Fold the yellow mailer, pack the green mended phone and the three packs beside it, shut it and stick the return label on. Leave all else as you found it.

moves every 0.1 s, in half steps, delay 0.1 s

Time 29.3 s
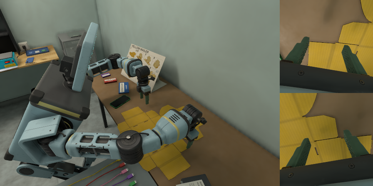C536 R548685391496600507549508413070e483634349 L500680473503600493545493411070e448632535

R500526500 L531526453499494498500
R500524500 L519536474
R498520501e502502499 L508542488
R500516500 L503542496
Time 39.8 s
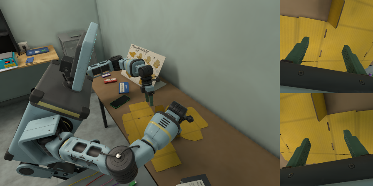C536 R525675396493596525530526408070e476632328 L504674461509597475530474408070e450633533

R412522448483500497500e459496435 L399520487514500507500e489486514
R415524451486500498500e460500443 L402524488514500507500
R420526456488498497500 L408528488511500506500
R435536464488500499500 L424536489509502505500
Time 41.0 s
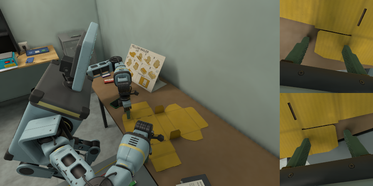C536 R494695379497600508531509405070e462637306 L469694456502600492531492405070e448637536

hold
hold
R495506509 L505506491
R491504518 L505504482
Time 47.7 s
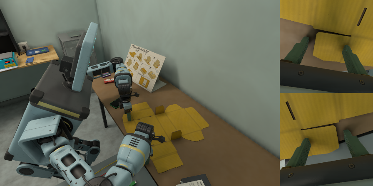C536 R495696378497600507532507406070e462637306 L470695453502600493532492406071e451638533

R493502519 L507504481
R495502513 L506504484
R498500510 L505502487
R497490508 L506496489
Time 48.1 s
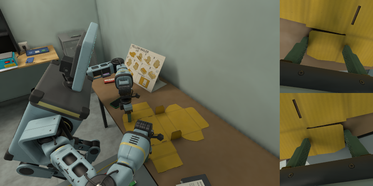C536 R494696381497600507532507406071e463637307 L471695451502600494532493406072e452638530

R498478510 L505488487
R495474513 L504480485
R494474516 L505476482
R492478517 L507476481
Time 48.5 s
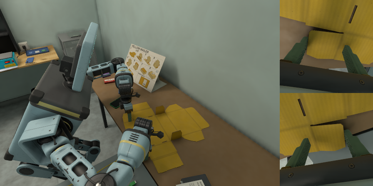C536 R494692381498600507532507405072e464636308 L471692450502600494532494406072e453637529

R493480519 L506476480
R492482521 L507480477
R493486519 L506484480
R501498497 L500492500
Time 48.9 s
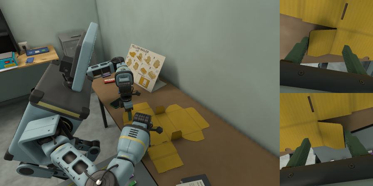C536 R493687384498600507532507406070e465634310 L472688447502600493532493406071e454634526

R507510477 L493500523e486496526
R509520472e484508481 L491514528
R509528476e486504484 L493526523
R507532486 L495532513
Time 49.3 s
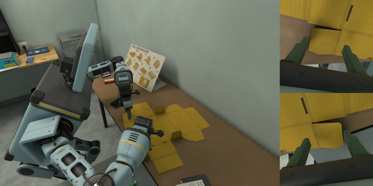C536 R494689381497600508532509406070e463635307 L471688450503600492532491406070e452635530

R503530496 L498532505
R499522498 L498522501
R500506500
hold
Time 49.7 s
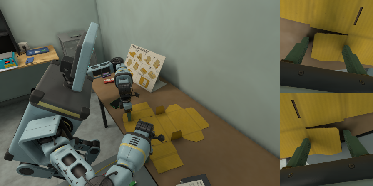C536 R495695379497600508532509406070e462637306 L470694452503600492532491406070e451638532

L500500500
L502502499
R498502505 L504504494
R497504512 L505504487
R496500515 L506498484
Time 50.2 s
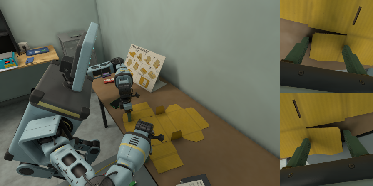C536 R495695380497600508532509406070e462637307 L471695451503600492532491406070e452638531

R495494513 L505492487
R496484511504500500500 L506484489496500497500
R495476513508500503500 L507476486491500495500
R493468519514500507500 L507466481484500494500
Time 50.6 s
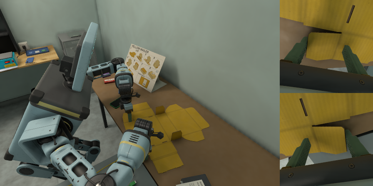C536 R494693382497599510532510406071e463636308 L472692449503600491532490406071e453637529

R491462524519500509495 L507460477480500494494
R490458527524500509500 L509458472477502493500
R489458529528500507487 L510458469473500490483
R490466531530500508500 L512466468471500489500
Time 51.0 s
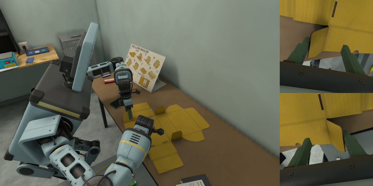C536 R492684388492597524531526408059e462636306 L473684443508597476531475408059e451636531

R490478531529500511486 L512478468469500490486e488516521
R489494534524500509500e498506496 L511494466474500492500e493514510
R489508534516500506491 L511508466484500494491e504520494
R487518535508500503500 L513520465492500497500e512520479
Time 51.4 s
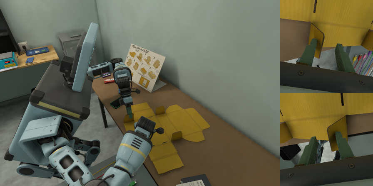C536 R490681395486590542529544415032e460637304 L476680436514589458529455415032e449639534

R487528535 L513528465
R490534531 L510534469
R492536526 L508534474
R493530519 L505530482
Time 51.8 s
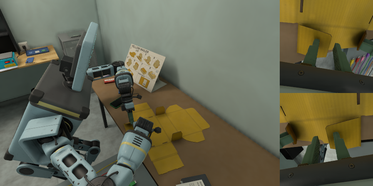C536 R488687402485589544528546416030e463639307 L478686429515588456528453416030e453643529

R496524511 L504524489
R496516506 L502516495
R499510503 L501510497
R501504502
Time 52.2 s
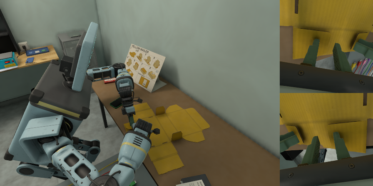C536 R487691404485589544528546416030e465641309 L479691427515588456529453416030e454646527

hold
hold
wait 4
R504488489 L499488498
R507472477 L498472501
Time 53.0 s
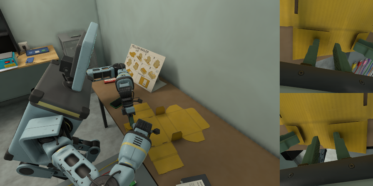C536 R487692404485589544528546416030e465641309 L479691427515588456528453416030e454647527

R509462467 L493462514
R510460464502500499515 L491460528500500500514
R512464464 L490464536
R512472464498500501513 L488472536503500501512e483478530
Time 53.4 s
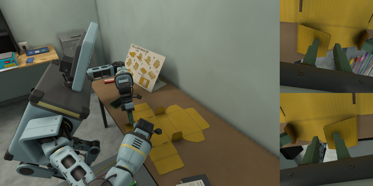C536 R489684398485588545528547416037e461639305 L478684430515588456528453416038e452643529

R513482465488500497500 L487482535511500504500e491468513
R512494468477500493480 L488492532520500506485e501468497
R504510476473500489500e510478513 L497500521522498501500
R496524486471500485500 L500504509519498493500
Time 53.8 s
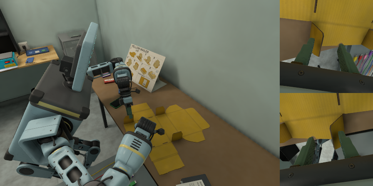C536 R491680390488592537529539413046e460637304 L475679438513592463529460413042e450637533

R493526490470500483500 L502502504517498490500
R493528490470502483500 L502504504516496488500
R495528489470502483500 L502506504516496488500
R493526490471500485470 L502504504517496490500
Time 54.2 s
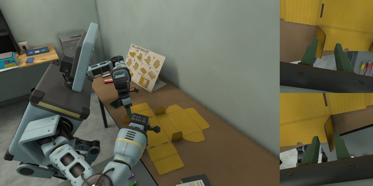C536 R490686387499599516532515406030e463634307 L475680439520595476529471409035e453633529

R495516494482500491500 L504504505517498490500
L504504503516498488500
L502504504518496487500
R503500501499500503500 L502504504518496487500
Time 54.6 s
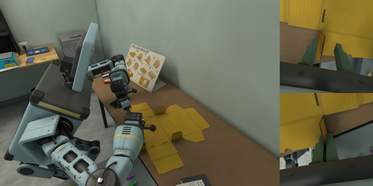C536 R489689386507600502532500405003e465633310 L476681440529595489529480406035e455629523

R505496502494500516500 L502504504516498488500
R508490503491500528500 L502504504516498488500
R511490504489500534500 L504504505517496490500
R511490506488500536500e530490546 L502504504517496490500
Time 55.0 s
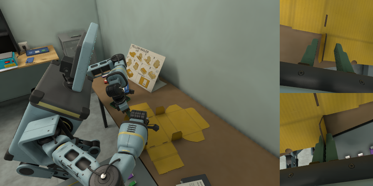C536 R490688386496600499532500405002e468632314 L476682441538593502530490405035e457625517

R513492505488500536500 L503506505516496488500
R513492505487500535500 L503504505515498489500
R513494505486500537500 L503502501510498493500
R513496505486500537500
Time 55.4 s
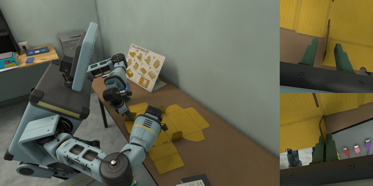C536 R493685387471595490532500405002e474631324 L477683442545588514532499405035e458622510

R513498505488500536500e525498559 L500502500
R513498505489500534500e524494562
R508500503492500521500e514496540
R503502501
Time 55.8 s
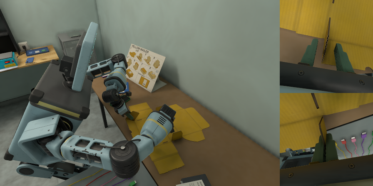C536 R496684388447583483532500405002e480631337 L477683442546587516532500405035e459622509

R500504500
L500500500500500500465
hold
hold
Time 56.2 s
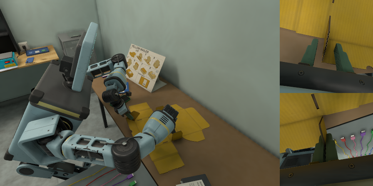C536 R497684388444581481532500405002e481631338 L477683442546587516532500405029e459622509

hold
hold
hold
R500504500500500500540 L502500499499502503500
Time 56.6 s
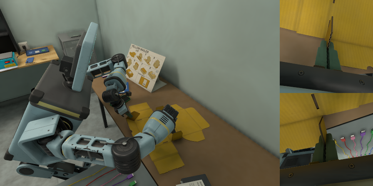C536 R497684388444581481532500405002e481631338 L477683442546587516533500405002e459622509

R506502504500500500540 L509498500494502516500
R513500505500500500540e501488513 L515498504488500530500e496512533
R521500508503500492540e500478509 L519500507485500538500e492518535
R527502510507500481540e498480501 L519500507487500539500
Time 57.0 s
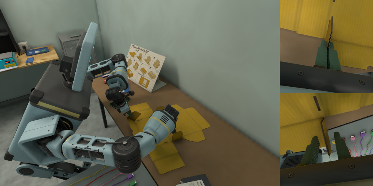C536 R498684389444581481532500405039e481630340 L479683442536592513532500405002e458623512

R534506511508498474540 L519502507487500539500
R539506513510500469540 L519504507486500537500
R542506514512500468528 L519506507486500537500
R543506513513500465500 L519508507486500537500
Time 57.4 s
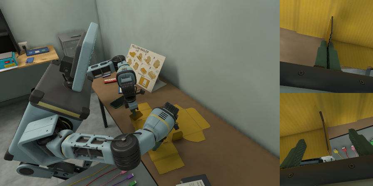C536 R505685391460590486532500405097e480627339 L483682444508600503532500405002e457628517

R543506513513500465500 L519510507488500536500
R543506515511500466500 L519512507488500536500
R540512515512500468500 L519514507488500536500
R535518513510500473500 L516514506489500534500
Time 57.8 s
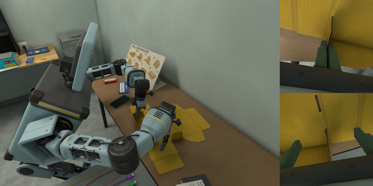C536 R514686394484599494532500405110e479626335 L486683445479598493532500405002e459635515

R525528506507502481500 L510512502494500520500
R515534504505500487500
R508532503
R503526501
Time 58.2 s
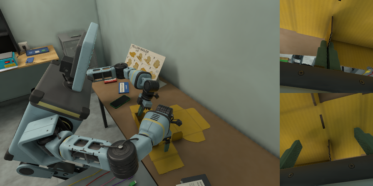C536 R520691396498600499532500405110e478629333 L489684446463592487532500405002e460639512

R500522500
R500520500
R500512500
hold
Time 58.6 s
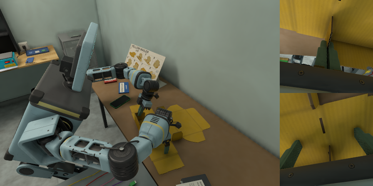C536 R520696396500600500532500405110e479631333 L488684446463592488532500405002e460639512

hold
R504510498505502487500
R506508499510502473500
R505508497512502468500
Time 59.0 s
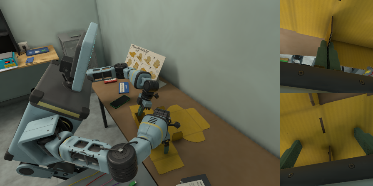C536 R520696396507600502532499405110e478631331 L488684446463592488532500405002e460639512

R505508497512500468500
R503508496512500468500e479502459
R502508495512500468500e478502462 Le499496503
R500508496512500468500
